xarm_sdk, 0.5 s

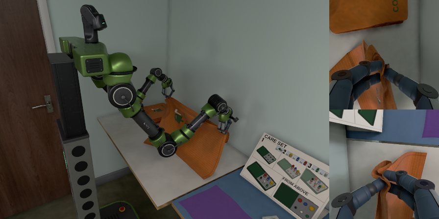R 663 -329 285, 20 0 -98, -97 -17 -19, 0, tips 0 -5 141, 12 7 144, -12 9 144. L 666 298 284, 20 0 -98, 95 -25 20, 1, tips 0 8 142, 12 -10 144, -12 -10 144. Base. Camera -210 -1059 919, 48 77 -42, 86 -52 3
right.set_servo_cartesian([663.4, -329.3, 284.7, -168.9, -2.1, -80.4])
right.set_gripper_position(0)
right.move_thumb(0.0, -5.5, 141.3)
right.move_index(11.5, 7.4, 143.9)
right.move_middle(-11.5, 8.6, 144.1)
left.set_servo_cartesian([666.3, 298.1, 284.4, 168.7, -2.7, 76.0])
left.set_gripper_position(5)
left.move_thumb(0.0, 8.0, 142.0)
left.move_index(11.5, -10.3, 144.4)
left.move_middle(-11.5, -9.6, 144.3)
base.move(0.0, 0.0, 0.0)

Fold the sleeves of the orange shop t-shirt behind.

right.set_servo_cartesian([667.9, -328.7, 360.4, -163.7, -3.0, -80.7])
right.move_thumb(0.0, 12.9, 130.8)
right.move_index(11.5, -7.6, 136.8)
right.move_middle(-11.5, -8.1, 136.1)
left.set_servo_cartesian([670.3, 300.6, 360.3, 163.7, -4.0, 76.3])
left.set_gripper_position(0)
left.move_thumb(0.0, -13.1, 130.0)
left.move_index(11.5, 7.3, 136.4)
left.move_middle(-11.5, 6.5, 137.0)
base.move(0.0, 0.1, 0.0)
